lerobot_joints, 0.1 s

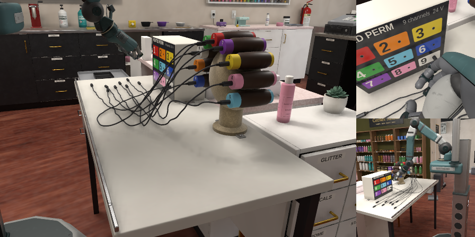R joints -16 43 132 -36 77, 518 168 170, 25 68 -69, 72 -61 -34, 14, tips 18 27 106, 17 67 108, 6 44 74. Torso joints 787. Camera 254 -1036 370, 34 87 -36, 93 -36 2
{"j1.pos": -15.8, "j2.pos": 43.1, "j3.pos": 131.7, "j4.pos": -35.8, "j5.pos": 77.2, "grip.pos": 14, "thumb_x.pos": 17.6, "thumb_y.pos": 26.5, "thumb_z.pos": 106.5, "index_x.pos": 17.4, "index_y.pos": 66.6, "index_z.pos": 107.8, "middle_x.pos": 6.4, "middle_y.pos": 43.7, "middle_z.pos": 74.0, "t1.pos": 786.6}

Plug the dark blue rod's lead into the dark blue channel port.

{"j1.pos": -20.3, "j2.pos": 46.5, "j3.pos": 130.5, "j4.pos": -40.6, "j5.pos": 71.3, "grip.pos": 14, "thumb_x.pos": 17.7, "thumb_y.pos": 26.3, "thumb_z.pos": 106.5, "index_x.pos": 17.4, "index_y.pos": 66.6, "index_z.pos": 107.7, "middle_x.pos": 6.4, "middle_y.pos": 43.7, "middle_z.pos": 74.2, "t1.pos": 786.6}
